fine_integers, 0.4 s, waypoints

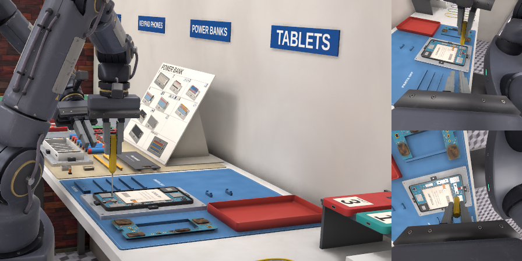R 330 32 987, 0 1 -100, -99 12 0, 15. L 316 187 973, 15 -77 -63, -98 -18 -1, 9. Base. Camera -86 -1355 1301, 40 90 -18, 92 -40 4
32971,3158,98746,-20775,23538,93,1494,31555,18705,97268,18604,-15558,9007,913,0,0,0

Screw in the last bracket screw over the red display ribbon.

32909,3146,98707,-29218,11503,144,0,31534,18705,97270,18604,-15561,9006,956,-5,6,1
